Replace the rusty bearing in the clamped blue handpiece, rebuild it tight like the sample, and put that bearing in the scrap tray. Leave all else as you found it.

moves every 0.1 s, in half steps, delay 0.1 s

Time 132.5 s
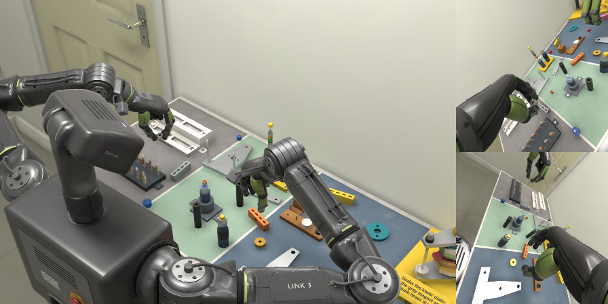C539 R511737498500600500461500592046t515517624i524577625m507577626r490540566l479539560e555714415 L452731554506600502408507462009t515465623i524442625m507440625r490457556l478458551e351697549

R566480429 L585502437
R565482432 L579508441
R557484438 L565526453e582480519
R547486450 L544548466e563498513
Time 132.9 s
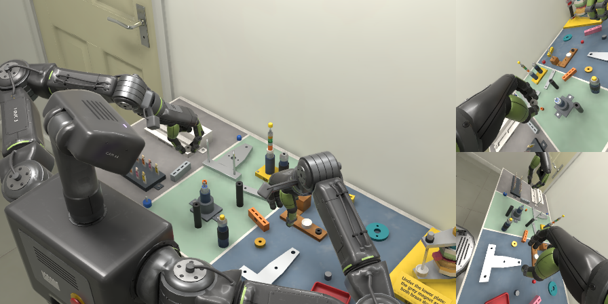C539 R527733481500600500461500592046t515517624i524577625m507577626r490540566l479539560e553712390 L473733539506600503408507462009t515465623i524442625m507440625r490457556l478458551e376687557

R530488465 L521564481e538518512
R517492480 L506570494e522532511
R505496491 L498554499e508526507
L496534499
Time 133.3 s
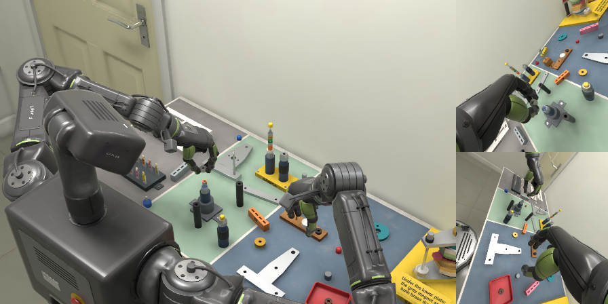C539 R533731475499600500461500592046t515517624i524577625m507577626r490540566l479539560e551711385 L477745536506600503408507462009t515465623i524442625m507440625r490457556l478458551e382691559

L496512499
hold
hold
L498498499
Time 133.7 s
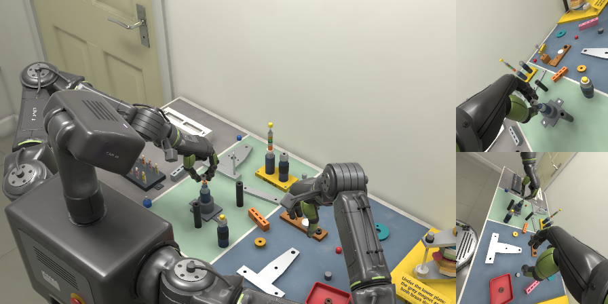C539 R533731474500600500461500592046t515517624i524577625m507577626r490540566l479539560e551711385 L477750536506600502408507462009t515465623i524442625m507440625r490457556l478458551e382693559

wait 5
R496498501 L496498501t504483494m499508496
hold
hold
L497498501
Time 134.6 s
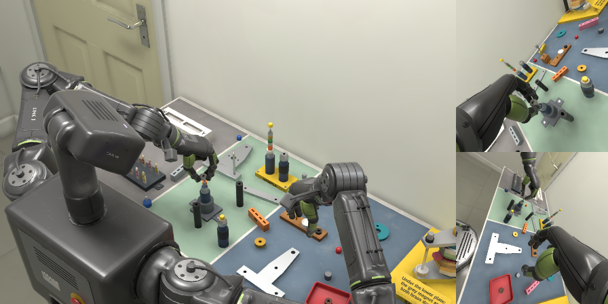C539 R533731474500600500461500592046t515517624i524577625m507577626r490540566l479539560e551711385 L477750536506600503408507462009t516466624i524442625m506440625r490457556l478458551e382693559

hold
L498500499
L499506502499500502500
L499512504
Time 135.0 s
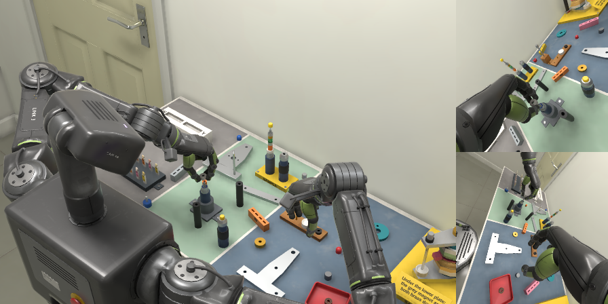C539 R533731474500600500461500592046t515517624i524577625m507577626r490540566l479539560e551711385 L477750536507600503408507462009t516466624i524442625m506441625r490457556l478458551e382693559

L499514502t502483494m500506498
L498514499
L498512499
L498508499
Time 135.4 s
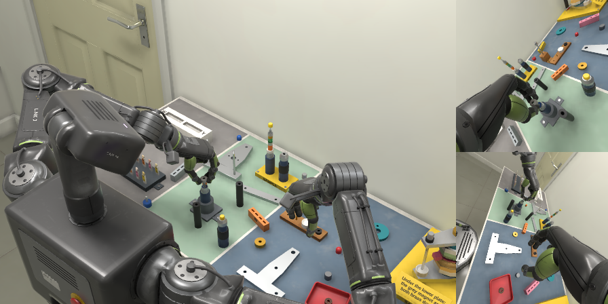C539 R533731474500600500461500592046t515517624i524577625m507577626r490540566l479539560e551711385 L477753537505600502408506462009t516466624i524442625m506440625r490457556l478458551e382695560

L498506499
L496506499
hold
L496504501499500502500
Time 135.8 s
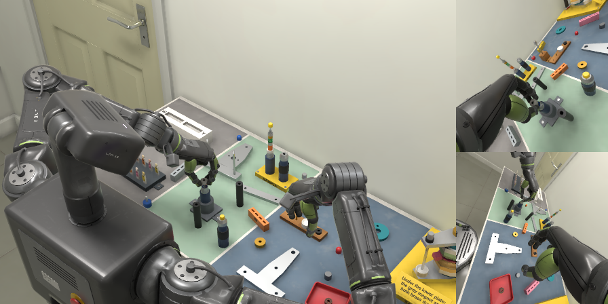C539 R533731474500600500461500592046t515517624i524577625m507577626r490540566l479539560e551711385 L477755537506600502408506462009t516465624i524442625m506440625r490457556l478458551e383696560

hold
Lt501483494
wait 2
L498502499
L498500499t501488496i498508497m500505498
Lt500496499i499503499m500502499
L498500499t500501500i500499500m500499500
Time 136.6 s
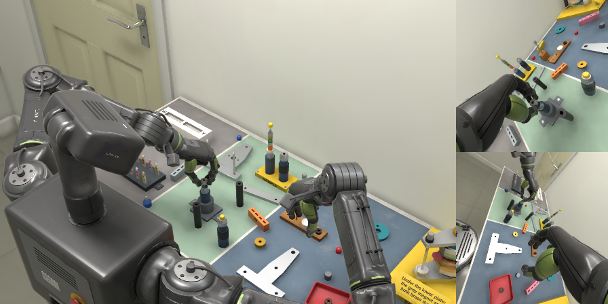C539 R533731474500600500461500592046t515517624i524577625m507577626r490540566l479539560e551711385 L477754537505600502408506462011t515466624i524441625m506440625r490457556l478458551e383695560

Lt500503500i500497500m500497500
Lt500504500i500495500m500495500
Lt500506500i500493500m500493500r500502503l500501504
L498498499i500494500r500501503l500501503
Li500497500m500498500r500502506l501502506
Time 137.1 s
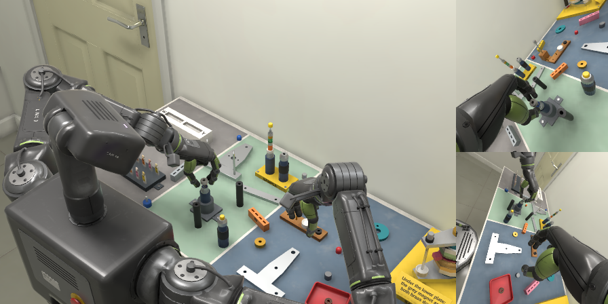C539 R533731474500600500461500592046t515517624i524577625m507577626r490540566l479539560e551711385 L477755537505600502408505462022t515472624i524435625m506434625r490458558l478459553e383696560

Lr500501503l500500503
Ll500500503
Lr500500502l500500502
hold
Lr500500502
L498496499t500507500i500493500m500493500r500500502l501500501
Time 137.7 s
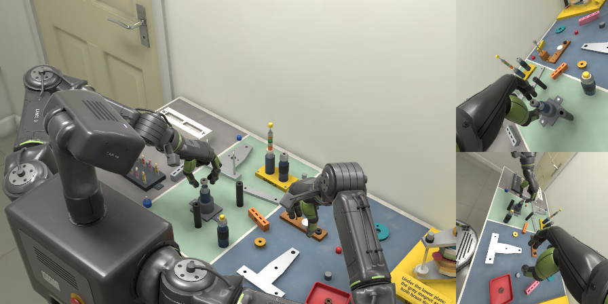C539 R533731474500600500461500592046t515517624i524577625m507577626r490540566l479539560e551711385 L477755537505600502408505462025t515473624i524433625m506433625r490459563l478460558e383695560

L498486499t500510500i500491500m500490500
L496476499r500500502l501500501
L492472498
L489474494499500502500r500501501
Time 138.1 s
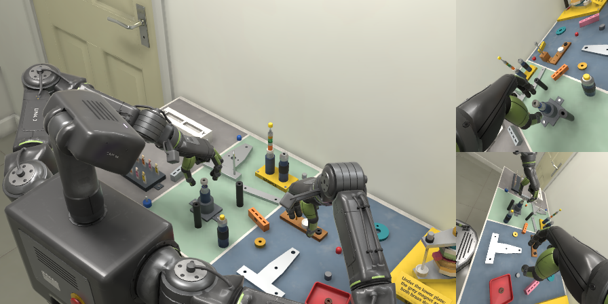C539 R533731474500600500461500592046t515517624i524577625m507577626r490540566l479539560e551711385 L477752537505600502408505462043t515482624i524424625m506423625r490459565l479460559e383694560

L480482491498500506500
L474490490496500505500
L474494490496500505500
L478494491
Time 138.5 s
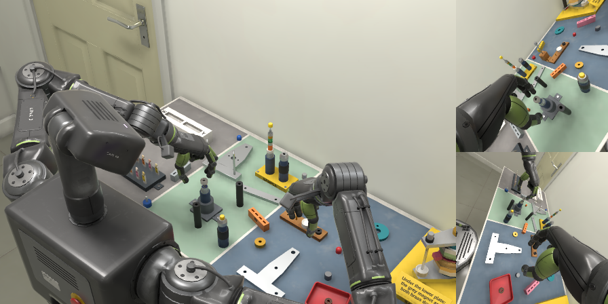C539 R533731474500600500461500592046t515517624i524577625m507577626r490540566l479539560e551711385 L473749535502600500408502462045t515483624i524424625m506423625r490460566l479460559e380692559

L487496494499500502500
L495498496499500502500
hold
hold
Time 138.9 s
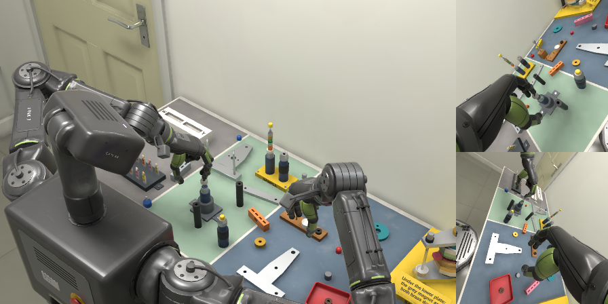C539 R533731474500600500461500592046t515517624i524577625m507577626r490540566l479539560e551711385 L471748534500600500408500462045t515483624i524424625m506423625r490460566l479460559e378692559

hold
L498500499
L497504497
L497508497
L499510497
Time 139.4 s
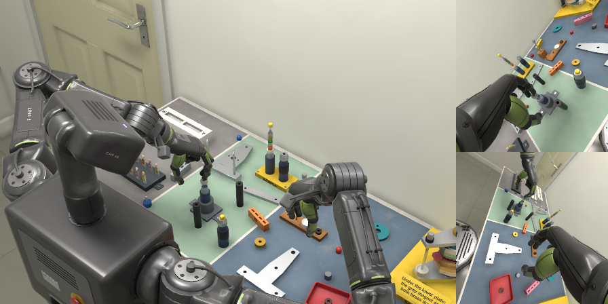C539 R533731474500600500461500592046t515517624i524577625m507577626r490540566l479539560e551711385 L471749534500600500408500462045t515483624i524424625m506423625r490460566l479460559e378692559

Le502498501
L496502499
hold
hold
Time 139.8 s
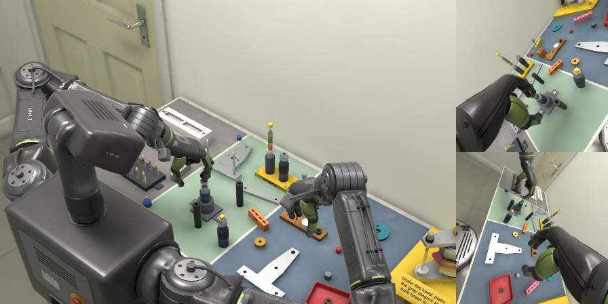C539 R533731474500600500461500592046t515517624i524577625m507577626r490540566l479539560e551711385 L471750534500600500408500462045t515483624i524424625m506423625r490460566l479460559e379692559

hold
L498504499
L496510499500498500500
L497512495500484500500
L498516493499470502500t500500501i500499501
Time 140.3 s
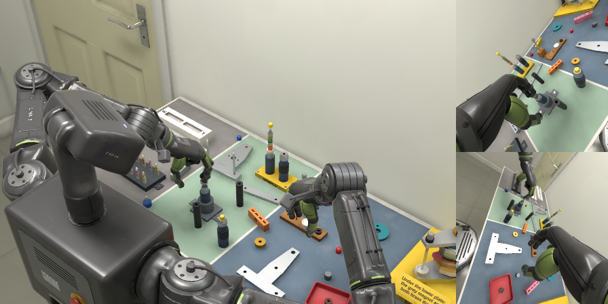C539 R533731474500600500461500592046t515517624i524577625m507577626r490540566l479539560e551711385 L471751534500600500408500460045t515483624i524424625m506423625r490460566l479460559e379693559

L499520491499464502500
L498524493499468502500i500497501m501500501
L494526498497492503500
L490526505496520505500i500494501m501499502
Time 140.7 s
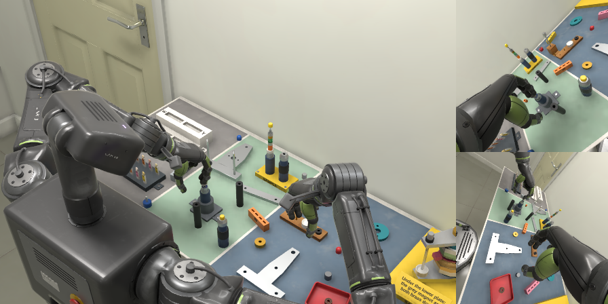C539 R533731474500600500461500592046t515517624i524577625m507577626r490540566l479539560e551711385 L471752532502600502419503441042t515484625i523427625m506425624r490460566l479460559e386693560

L489526509496534505500m500497502
L490526512498536506500i501492502m500495503
L492528512498538508500i501492502m500493503
L492528512496538507500i501491502m500492503
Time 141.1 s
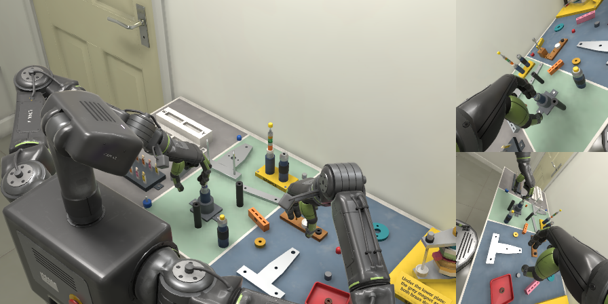C539 R532731474500600500461500592046t515517624i524577625m507577626r490540566l479539560e551711385 L470753533503600502407503463041t515484625i523427625m506428624r490460566l479460559e379695559

L494530513496536507500i501491501m501490503
L496530513498532508500i501491501m501489503
L498532508498506508500i501491501m501488503
L500532500495478509500i501491501m501486503
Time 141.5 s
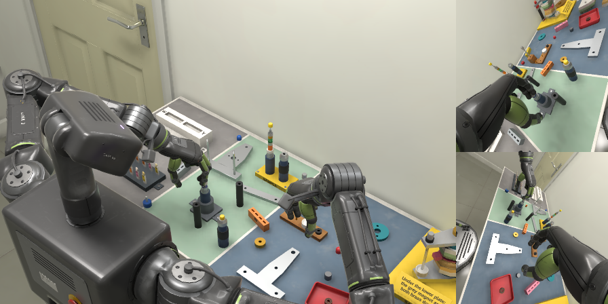C539 R532731474500600500461500592046t515517624i524577625m507577626r490540566l479539560e551711385 L469753535504600501401504486041t515484625i524425625m506429624r490460566l479460559e372697558

L503532497495464509500m500485503
L503532497495464509500i501490501m500485503
L502532501497476510500m500484503
Li501489501
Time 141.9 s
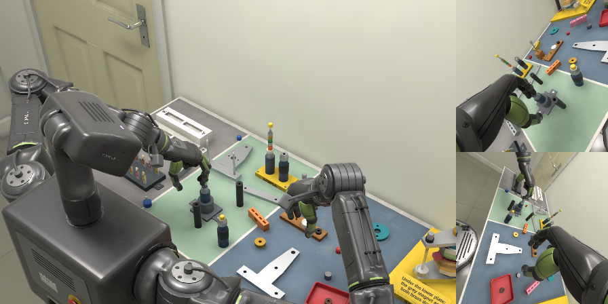C539 R532731474500600500461500592046t515517624i524577625m507577626r490540566l479539560e551711385 L470753533505600501407505464042t515484625i524426625m506427624r490460566l479460559e376697559

Li501488501m500484503
L500532506m500483504
Li501487502
L502528507m500482504
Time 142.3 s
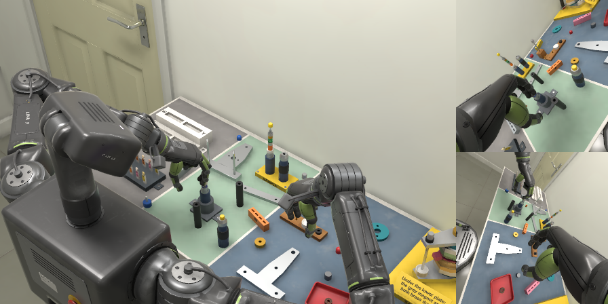C539 R532731474500600500461500592046t515517624i524577625m507577626r490540566l479539560e551711385 L470753533504600502407505463042t515484625i523426625m506426624r490460566l479460559e377697559

L505516506i501486501
L506502506m500482504
L511482506496500507500i502486500m501482503
L511468506
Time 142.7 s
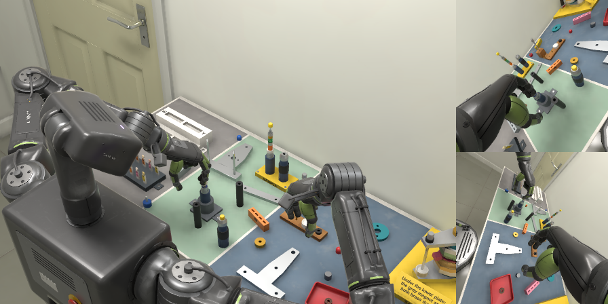C539 R533731474500600500461500592046t515517624i524577625m507577626r490540566l479539560e551711385 L470751533502600501407502462047t515484625i524421626m506422627r490460566l479460559e378696559

L506468500i501500500
L499474497i499509500m500508499
L496484499i499511500m499514498
Lm499513497
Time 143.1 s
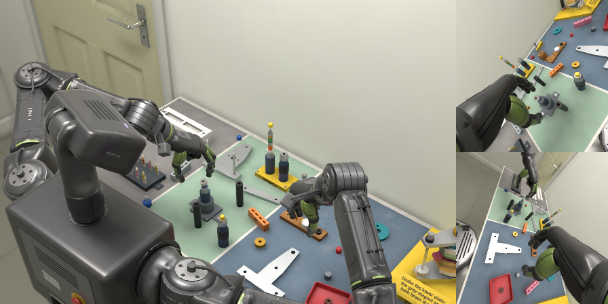C539 R533731474500600500461500592046t515517624i524577625m507577626r490540566l479539560e551711385 L471746533500600500407500462050t515484625i524420626m507416627r490460566l479460559e379692559

Lm500507498
L498500499
hold
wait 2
L496502501
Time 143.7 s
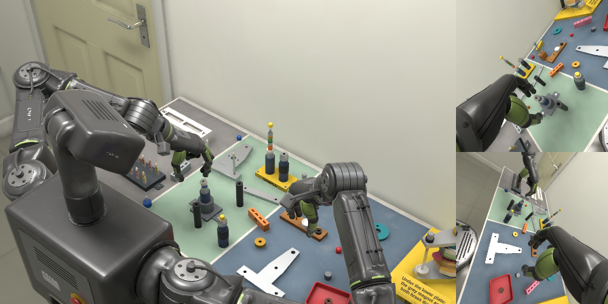C539 R533731474500600500461500592046t515517624i524577625m507577626r490540566l479539560e551711385 L471746533500600500407500462045t515483625i524423626m507423625r490460566l479460559e379692559

L495506503
L497516501e500502500
L498524499
L499522497
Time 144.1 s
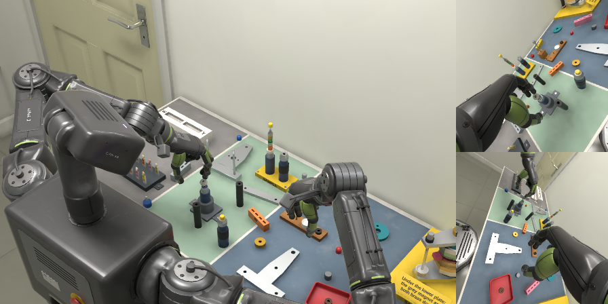C539 R533732474500600500461500592046t515517624i524577625m507577626r490540566l479539560e551711385 L471749534500600500407500462045t515483625i524423626m507423625r490460566l479460559e378693559

L498516499
hold
hold
L496504499i500499500
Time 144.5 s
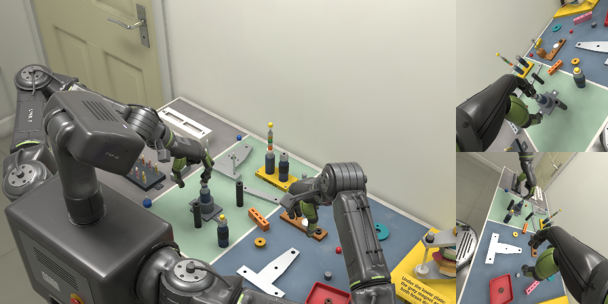C539 R533731474500600500461500592046t515517624i524577625m507577626r490540566l479539560e551711385 L471751534500600500407500462045t515483625i524424626m507423625r490460566l479460559e379694559

L496508501
R498498499 L496514501499496502500
L499518497499484502500i499499500
L499522496499470504500i499498500
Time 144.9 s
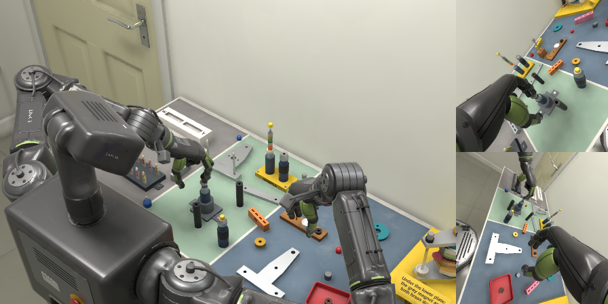C539 R533731474500600500461500592046t515517624i524577625m507577626r490540566l479539560e551711385 L471752534501600500408501460044t515483625i524425625m507423625r490460566l479460559e378695559

L501528496499464504500i500497500
L501530498496466505500i500496501
L493532502496492507500i500494502
L487534507496520507500i500492502m500497502
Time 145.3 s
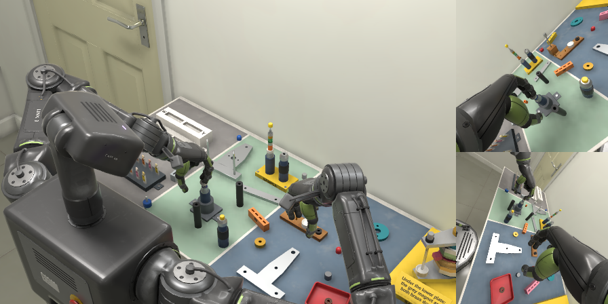C539 R533731474500600500461500592046t515517624i524577625m507577626r490540566l479539560e551711385 L472752533503600501419503441041t515483625i523428624m506426624r490460566l479460559e386695560

L483536507496534507500i501491502m500496503
L482538509495536509500i501490502m500495503
L484538510495536509500i501491502m500494503
L486538512495536509500i501491502
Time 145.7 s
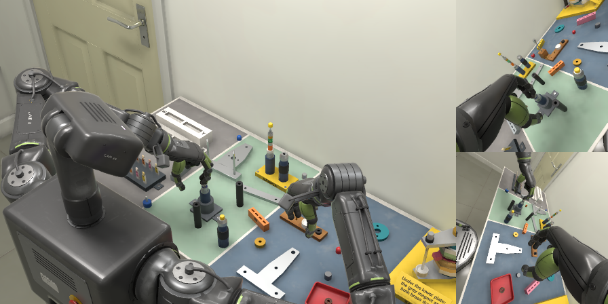C539 R532731474500600500461500592046t515517624i524577625m507577626r490540566l479539560e551711385 L471752534504600502407505463042t515483625i523425624m506426624r490460566l479460559e378697559

L488540513496536511500m499493504
L488538513496532511500
L492540506494506511500i502493502m499492504
L497540501494478513500m500491504
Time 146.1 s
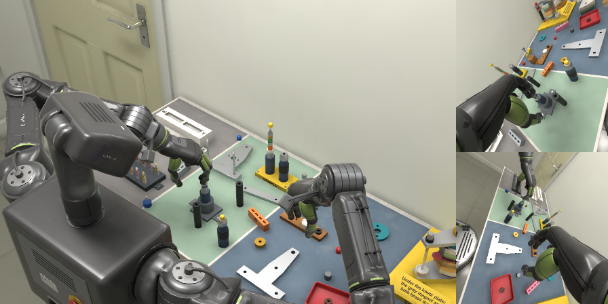C539 R532731474500600500461500592046t515517624i524577625m507577626r490540566l479539560e551711385 L469752535505600502401506486044t515483625i523422625m506427625r490460566l479460559e371698558

L501540496494464513500m500490503
L501542496494462513500m500489503
L500542500494476513500
L497540503496490513500m501488503
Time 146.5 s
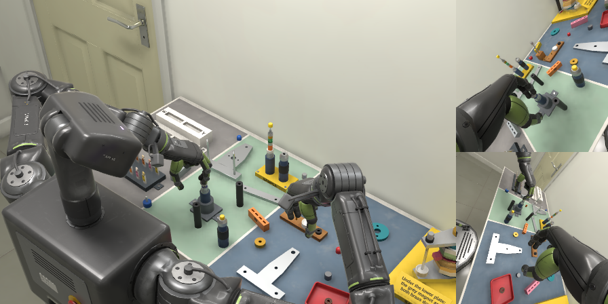C539 R532731474500600500461500592046t515517624i524577625m507577626r490540566l479539560e551711385 L470752534506600502407506464042t515483625i524425625m506427625r490460566l479460559e375698559

Lm501487503
L496540505494498513500i501490501m501486503
Li500490501
L499534504m501485503
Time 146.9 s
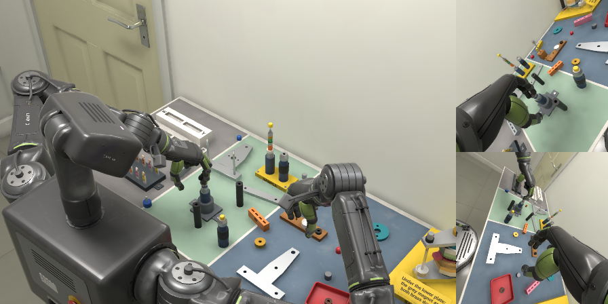C539 R532731474500600500461500592046t515517624i524577625m507577626r490540566l479539560e551712385 L470752534505600502407506463042t515483625i524425625m506426625r490460566l479460559e377698559

L499526504i500490501m501485503
L503512503i500490501m501484503
L506496502
L506480502
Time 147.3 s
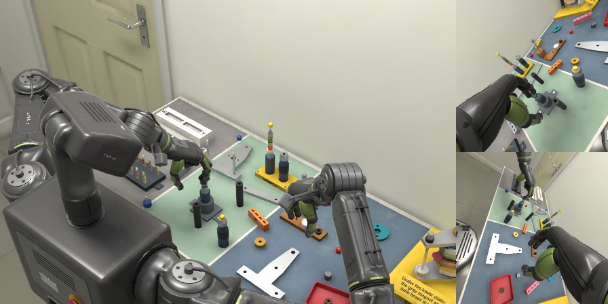C539 R533731474500600500461500592046t515517624i524577625m507577626r490540566l479539560e551712385 L470752533502600501407502462045t515483625i524422626m506424625r490460566l479460559e377697559

L504470501i500496500m501488502
L501470498i499506500m500502500
L499476497i499508499m500510498
L496488499i500507499m499511498
